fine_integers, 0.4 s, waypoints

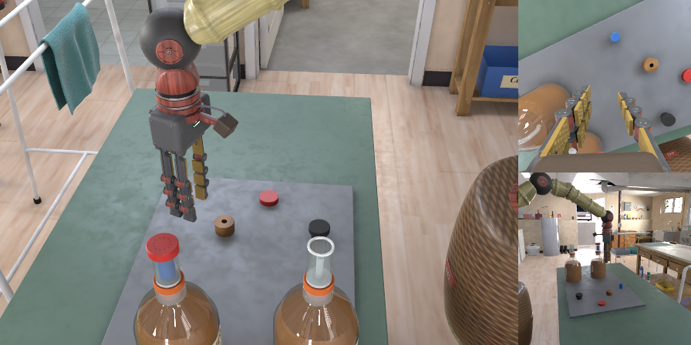R 687 100 210, -1 0 -100, -41 -91 0, 42. Camera 524 785 799, 6 -79 -61, -100 -6 -2
68746,10004,21009,-30678,6608,94,4232

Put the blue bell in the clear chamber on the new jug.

76715,2765,9772,-30704,6595,-72,4232
